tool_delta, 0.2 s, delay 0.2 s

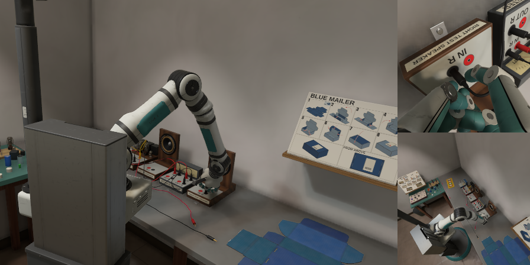R 105 710 1352, -15 80 58, 39 -49 78, 27, tips 0 24 110, 15 -5 146, -16 -19 81, -10 14 147, -16 -5 147. Base. Camera 787, 3 30 95, 100 -9 0

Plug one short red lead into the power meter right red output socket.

R499494487501500504501t500505490i499500499m503502511r500500499l500500500 B500500500
